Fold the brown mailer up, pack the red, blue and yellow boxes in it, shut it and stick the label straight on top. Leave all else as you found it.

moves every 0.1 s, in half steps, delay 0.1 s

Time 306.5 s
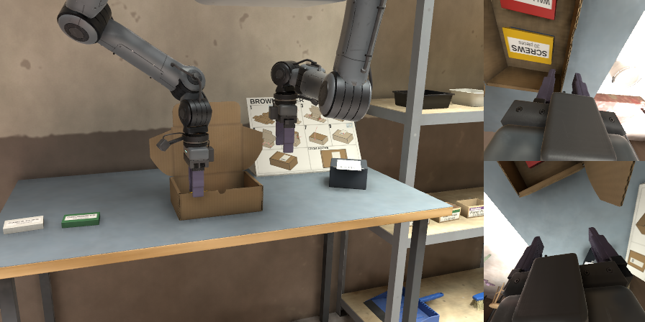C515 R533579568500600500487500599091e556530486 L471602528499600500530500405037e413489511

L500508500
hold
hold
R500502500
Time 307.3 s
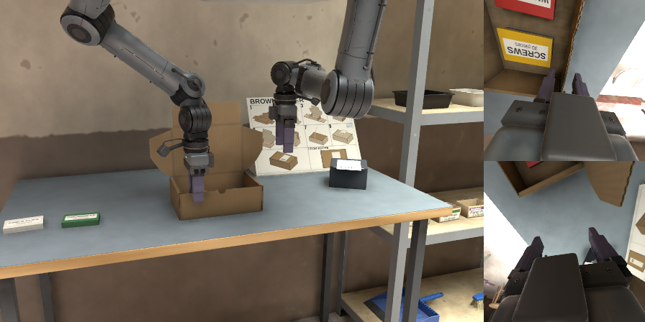C515 R533579568500600500486500599091e558529487 L471604528499600500530500405037e414490510

Re528470509 Le513484495
Re526470508 Le513482495
Re524472507 Le512484496
R500498500e518478505 L500498500e509486497
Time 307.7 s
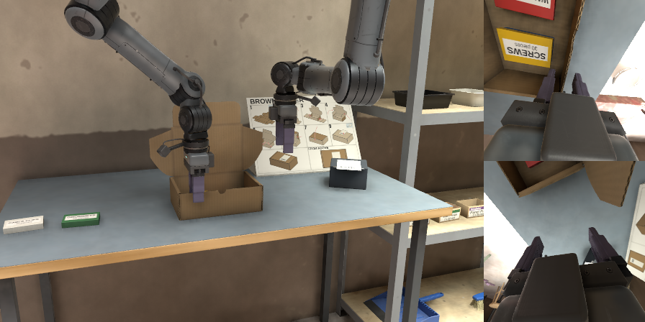C515 R533579568500600500487500599091e563523488 L471605528500600500530500405037e417486509

Re509484504 Le504490498
hold
hold
hold
hold
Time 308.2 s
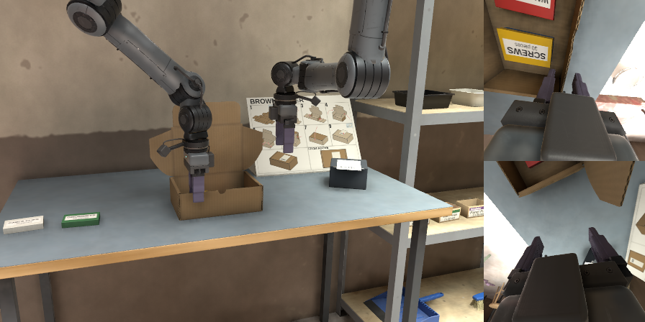C515 R533579568500600500487500599091e566519489 L472604528500600500530500405037e419484509

hold
Re504500493
hold
Re511500488
hold
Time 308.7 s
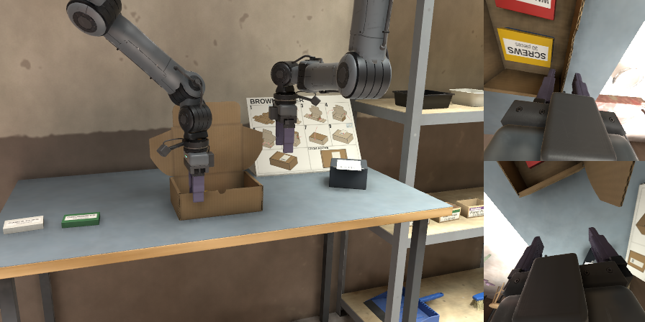C515 R533579568500600500487500599091e566519489 L471604528500600500530500405037e419484509

Re512500489
hold
hold
Re512500496
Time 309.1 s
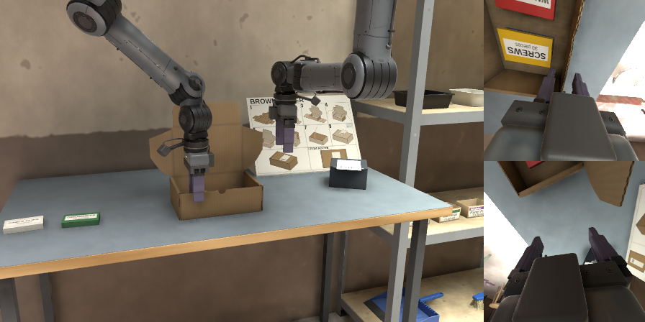C515 R533579568500600499487501599091e568519486 L471604528500600500530500405037e419484509

hold
R498480499500498500500
R494438505500492500500e504500508
R490408510500488500500e500500517
